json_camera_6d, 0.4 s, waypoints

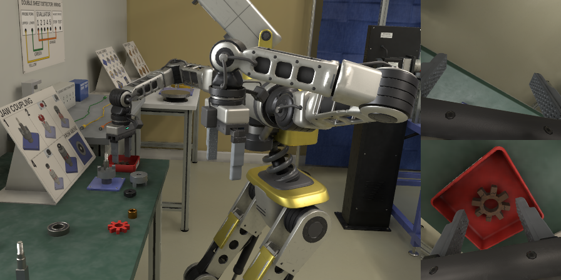R -312 58 1529, -4 96 28, -40 24 -89, 64. L 25 45 857, -5 96 28, 36 27 -89, 110. Base. Camera 1322, 5 -96 -28
{"right": {"position": [-0.312, 0.058, 1.529], "rotation": [0.917, 0.149, -0.371, -0.398, 0.237, -0.886], "gripper": 0.064}, "left": {"position": [0.025, 0.045, 0.857], "rotation": [0.932, -0.058, 0.359, 0.361, 0.273, -0.892], "gripper": 0.110}, "base": [0.000, 0.000, 0.000]}

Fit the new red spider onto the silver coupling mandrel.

{"right": {"position": [-0.294, 0.034, 1.495], "rotation": [0.906, 0.156, -0.394, -0.422, 0.232, -0.876], "gripper": 0.064}, "left": {"position": [0.025, 0.045, 0.857], "rotation": [0.932, -0.058, 0.359, 0.361, 0.273, -0.892], "gripper": 0.110}, "base": [0.000, 0.000, 0.000]}
